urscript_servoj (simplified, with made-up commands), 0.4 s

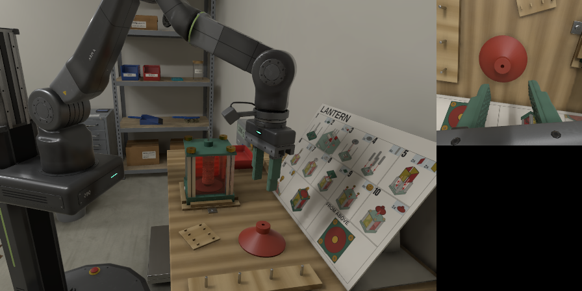R joints 5 49 63 0 68 137, 660 -113 149, -1 0 -100, -63 78 1, 46. Torso joints 479. Base. Camera 688 -660 406, -22 92 -32, 97 24 3
servoj([0.0802, 0.8600, 1.1026, 0.0039, 1.1842, 2.3836])
rq_move(149)
set_torso([0.479])
set_base([0.000, 0.000, 0.0000])

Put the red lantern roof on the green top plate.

servoj([0.0942, 0.9534, 1.1153, 0.0001, 1.0714, 2.3551])
set_base([0.000, 0.000, -0.0002])
